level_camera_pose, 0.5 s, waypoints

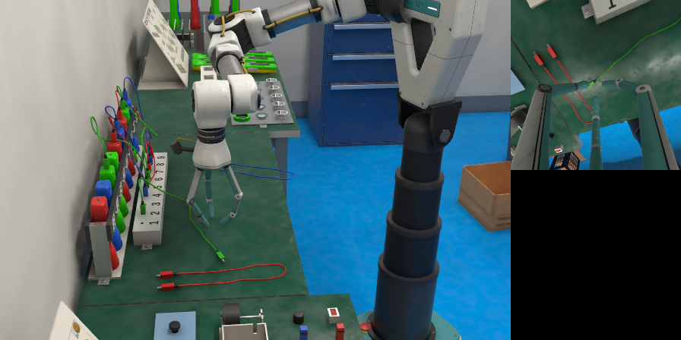R -95 770 1261, -1 100 0, 72 0 70, 31, tips 0 -22 199, 18 10 199, -19 11 200. Base. Camera 863, 0 45 89, 100 0 0
R476693565499600500572500570031t500500500i500500500m500500500 B500500500

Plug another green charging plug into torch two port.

R480697559500600500584500554031t500499500i500500499
